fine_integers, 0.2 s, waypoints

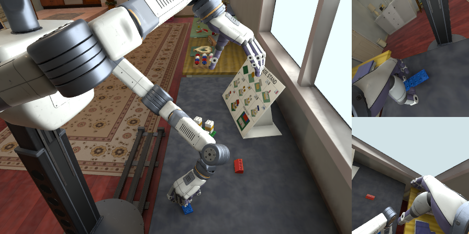R 620 76 491, 0 0 -100, 100 0 0, 96, tips 15 -12 123, 21 106 124, 4 106 125, -13 107 122, -28 104 102. L 497 -23 20, 0 0 -100, 80 60 0, 27, tips 16 -18 106, 16 -76 108, 6 -43 74, -10 -41 67, -22 -39 60. Base. Camera 663 -511 734, -28 77 -57, 95 31 -6
61989,7614,49080,-22204,-22213,3,9600,1493,-1202,12307,2112,10563,12425,394,10632,12533,-1255,10667,12163,-2814,10435,10223,49739,-2273,1980,-13994,-28105,49,2655,1598,-1802,10642,1637,-7575,10754,612,-4339,7448,-981,-4052,6655,-2162,-3889,5988,0,0,0

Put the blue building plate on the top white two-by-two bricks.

61991,7628,49082,-22206,-22214,5,9600,1492,-1200,12307,2112,10562,12425,393,10631,12533,-1256,10666,12164,-2814,10435,10224,49714,-2369,1280,-14117,-28043,47,2657,1590,-1783,10639,1563,-7544,10781,613,-4340,7459,-982,-4052,6666,-2095,-3894,5921,7,-21,3
